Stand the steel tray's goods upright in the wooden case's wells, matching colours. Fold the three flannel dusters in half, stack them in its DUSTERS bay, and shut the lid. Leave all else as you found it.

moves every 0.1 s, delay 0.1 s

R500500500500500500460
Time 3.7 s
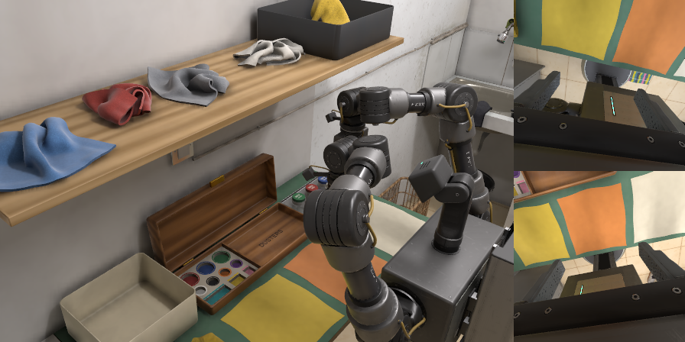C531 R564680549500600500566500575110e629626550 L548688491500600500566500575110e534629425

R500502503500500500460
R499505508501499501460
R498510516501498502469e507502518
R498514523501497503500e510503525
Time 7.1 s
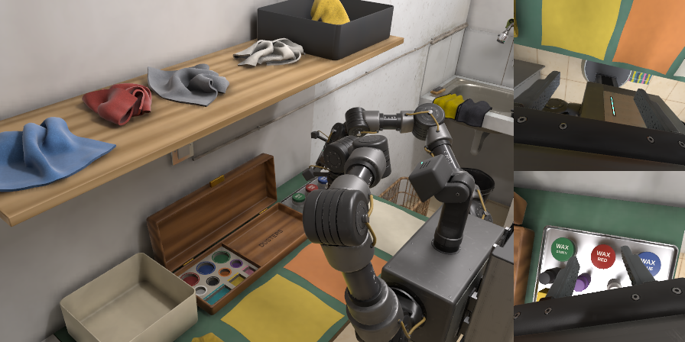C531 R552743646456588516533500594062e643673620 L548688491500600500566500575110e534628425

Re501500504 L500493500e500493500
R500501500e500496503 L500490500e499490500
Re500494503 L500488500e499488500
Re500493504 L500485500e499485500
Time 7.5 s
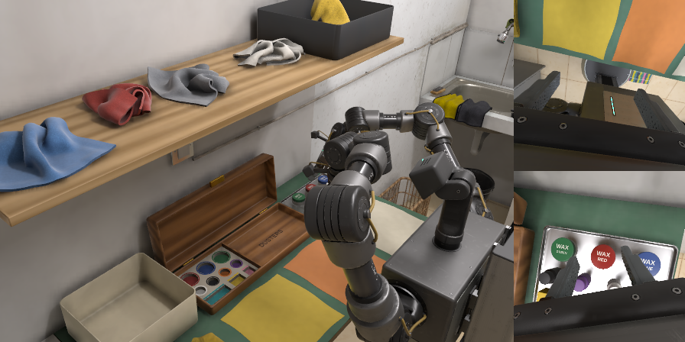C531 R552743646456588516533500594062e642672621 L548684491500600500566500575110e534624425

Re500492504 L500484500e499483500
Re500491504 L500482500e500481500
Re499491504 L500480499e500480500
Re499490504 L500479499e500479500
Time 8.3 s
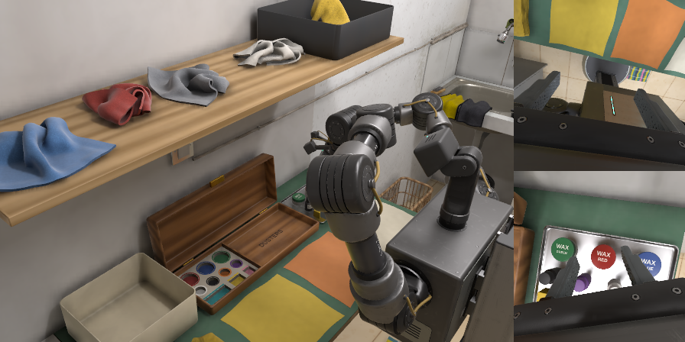C531 R552743646456588516533500594062e641664625 L548667491500600500566500575110e535607425

Re498490503 L500480500e499479500
Re498490503 L499481500e498480500
Re498491503 L499483500e498482500
R500499500e499493502 L500485500e499485500
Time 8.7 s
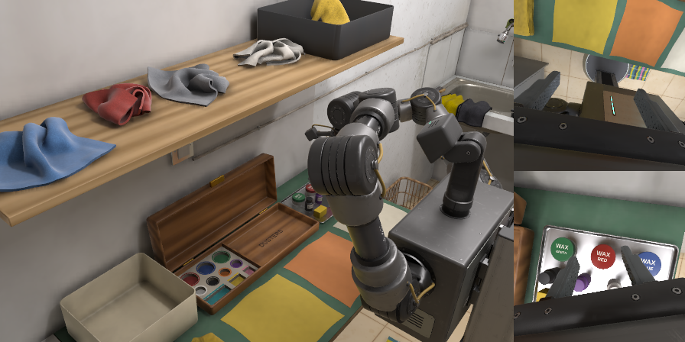C531 R552743646456588516533500594062e640660626 L548659491500600500566500575110e534598425

Re499494502 L501487499e500487500
Re499495501 L501489499e500490500
L500492500e500493500
L499495500e501495500
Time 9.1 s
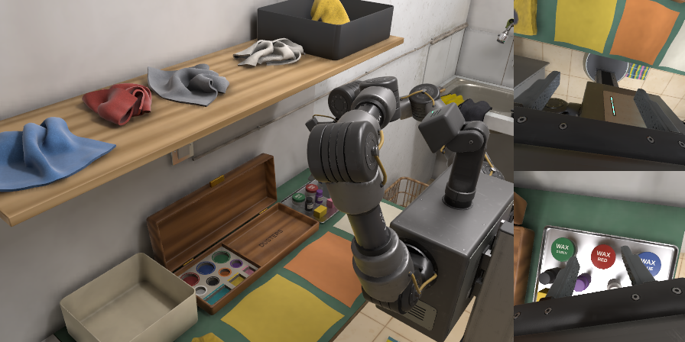C531 R552743646456588516533500594062e640658626 L549654491500600500566500575110e534594425

hold
hold
hold
R501499500
R502499501 B500500502
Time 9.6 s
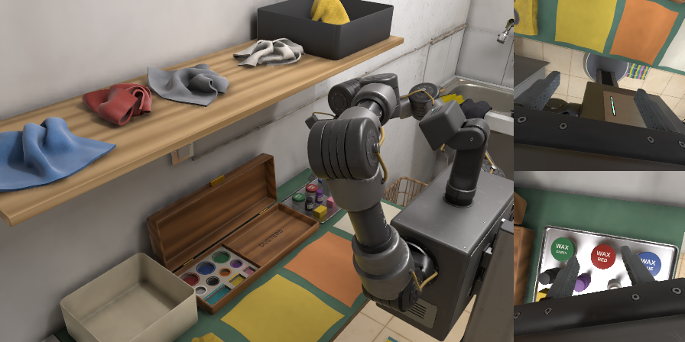C531 R552743646456588516533500594062e640658627 L548653491500600500566500575110e534594425

R503499501 L500500499 B500500505
R503499501 L500500498500499500500 B500500507
R504499502500501500500 L500500497 B500500509
R507500503 L499500496500499500500 B500500511
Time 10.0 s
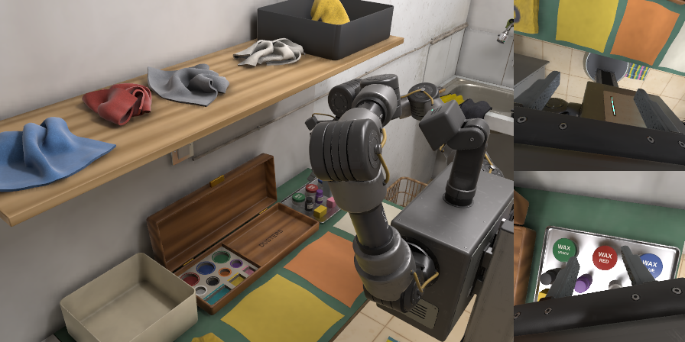C531 R550742646456588515532500595062e638658627 L548653489500600500564500577110e535594422

R510500504500502500500 L499499497500499500500 B500500513
R513500505500502500500 L500499497500499500500 B500500515
R515499506500502500500 L500500498500499500500 B500500517
R517500507500503500500 L500500498 B500500518
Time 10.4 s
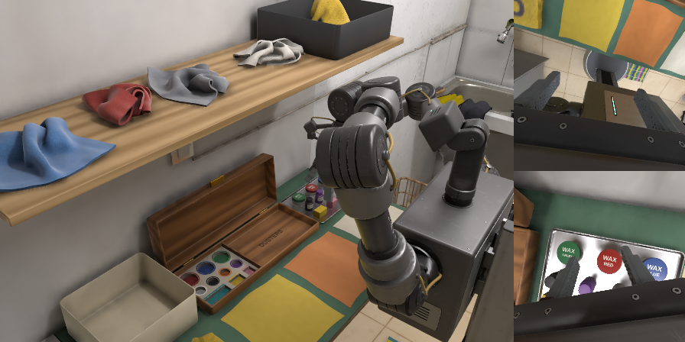C531 R548742644455588514530500595062e637658629 L547653484500600500559500581110e537594417

R519500508500503500500 L500500498500499500500 B500500519
R521500509500504500500 L500500498 B500500521
R523500510500504500500e520498502 L500500498e497502500 B500500522
R523500510500504500500 L500499498e497501500 B500500523
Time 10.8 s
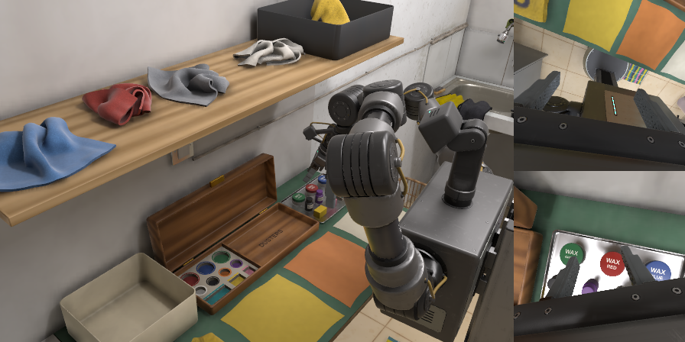C531 R546743644455588514530500595062e635659630 L547653479500600500553500585110e541594411

R524499511500504500500 L500500498500499500500 B500500523
R526499511500504500500 L500500499 B500500523
R528500512500505500500 L500500499 B500500524
R528500512500505500500 B500500524
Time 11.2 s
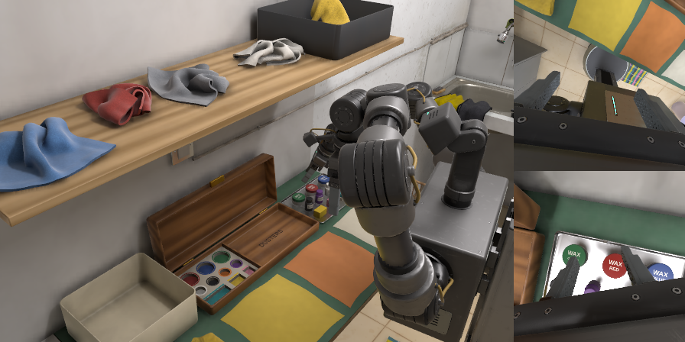C531 R545742643455588514529500596062e635660633 L547653473500600500546500589110e545594405

R527500512500504500500 B500500524
R527500512500504500500 B500500523
R528500512500505499500 B500500523
R527500512500505499500 B500500522
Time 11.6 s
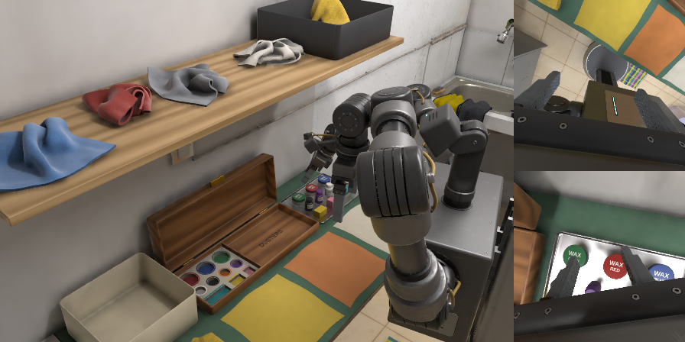C531 R545742643455588514529500596062e635662634 L547653467500600500540500592110e550594400

R526500512500505500500 L500500501 B500500521
R526500512500505500500 B500500519
R525500511500504500500e524505500 L500500502500501500500 B500500518
R523500510500503500500e522505500 B500500517
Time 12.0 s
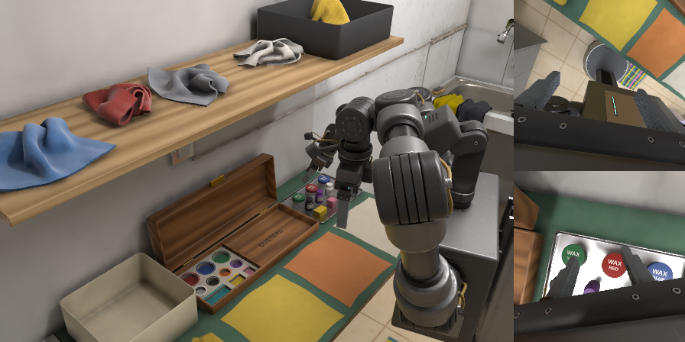C531 R546743643455588514530500595062e636665636 L548653463500600500535500594110e555594396

R521499509500503500500e521507500 L500500501 B500500516
R520500508500504500500e519506499 L500500501 B500500514
R518500508500504500500e517506499 L500500502500501500500 B500500511
R516500508500503500500e516509500 L500499503 B500500509
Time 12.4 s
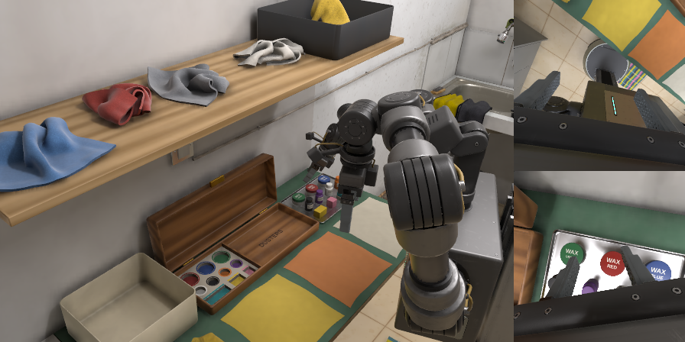C531 R547742644455588514531500595062e638668636 L548653460500600500532500595110e558595393

R514500507500502500500e513508500 L499499503500501500500 B500500507
R512501505 L499500503500501500500e502499502 B500500505
R509500503500501500500 L499500502500501500500e504500502 B500500503
R507499502500502500500 L500500502500501500500e503500502
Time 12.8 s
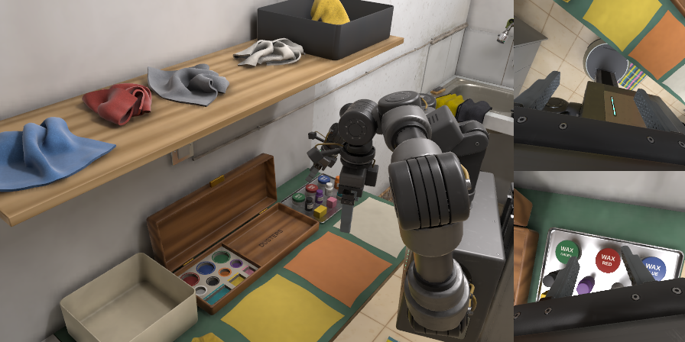C531 R550743645455588515531500595062e641671636 L548653460500600500531500595110e560594393

R505499502 L500500502500501500500
R503500502
R502500502 L499500501
hold
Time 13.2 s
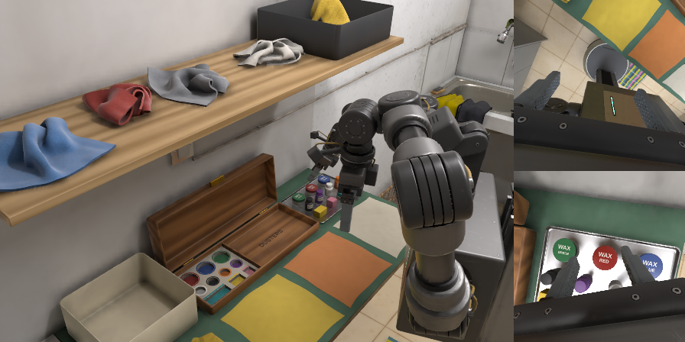C531 R551743646455588515532500595062e643672636 L548653461500600500532500595110e560594394

hold
hold
R500504500
R500508500
R501513500
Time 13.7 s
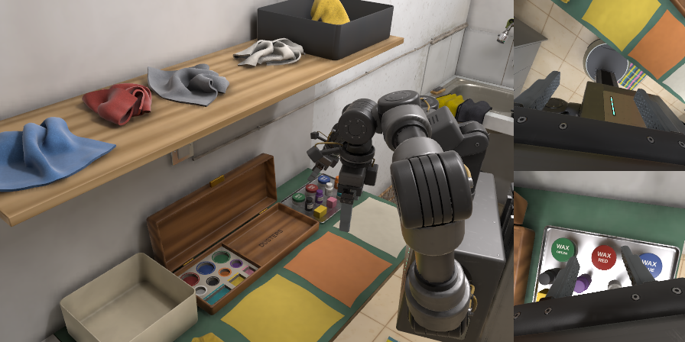C531 R551744646455588515532500595062e643673636 L548653461500600500532500595110e560594394

R501517500e500509501
R501520500e499511501
R501521500e499509501
R500519500e498507501
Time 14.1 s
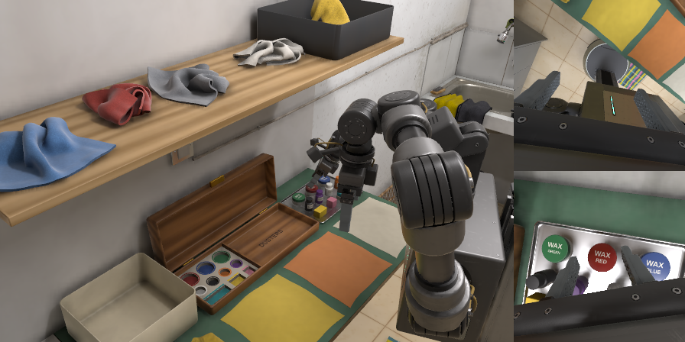C531 R552752646456588515533500595062e642676637 L548653461500600500532500595110e560594394

R501517500e498506501
R501513500e499503500
R501509500e499503501
hold
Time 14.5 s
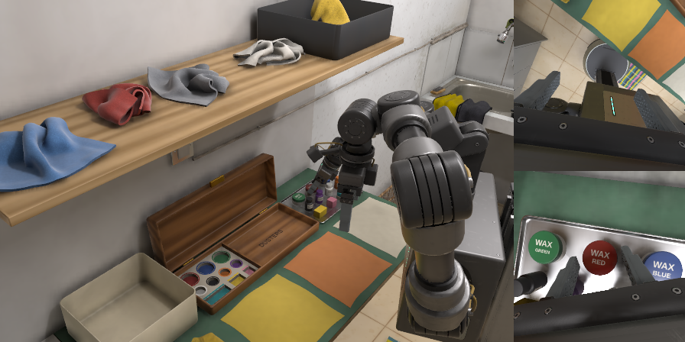C531 R552758646455588515532500595062e642678637 L548653461500600500532500595110e560594394

hold
R500500499
R500500499500500500480
hold
R500500500
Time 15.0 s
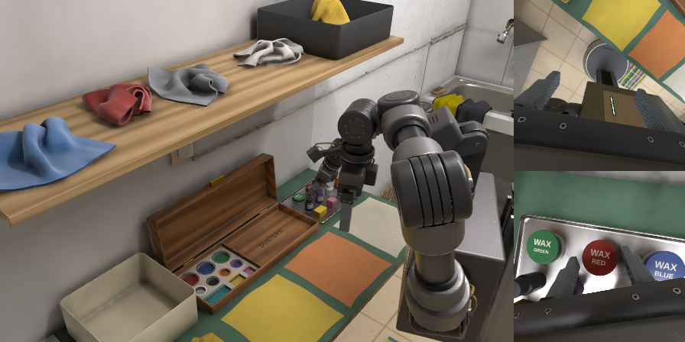C531 R552759646455588515533500595058e642678637 L548653461500600500532500595110e560594394

hold
hold
hold
R500500500500501500493
R500500500500501500504
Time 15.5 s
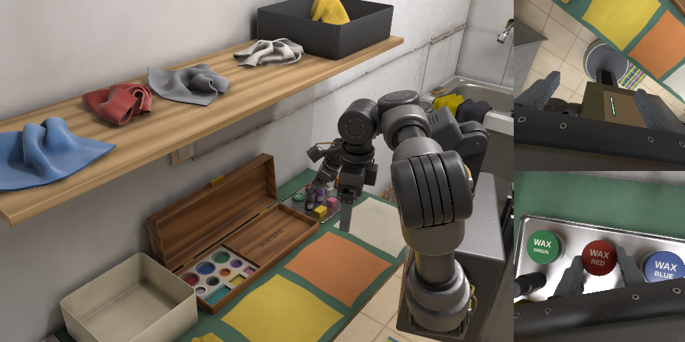C531 R552759646455588515533500594048e642678637 L548653461500600500532500595110e560594394

hold
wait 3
R500494500
R500488500500499499500
R500479500
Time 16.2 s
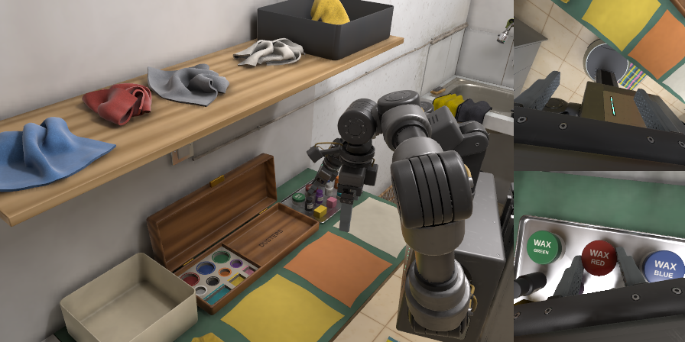C531 R552758646455588516533500594048e642678637 L548653461500600500532500595110e560594394

R499473499
R498473497
R495477493
R491483488500499500500
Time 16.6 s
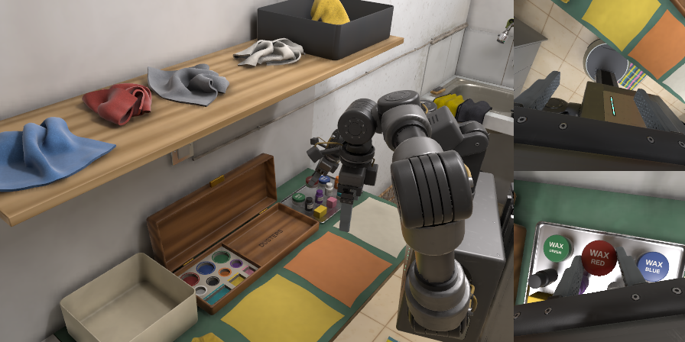C531 R551747645456588515533500595048e642676637 L548653461500600500532500595110e560594394

R487489483500498500500
R482494476500498500500
R477498469500497500500
R474500463500497500500e467487500
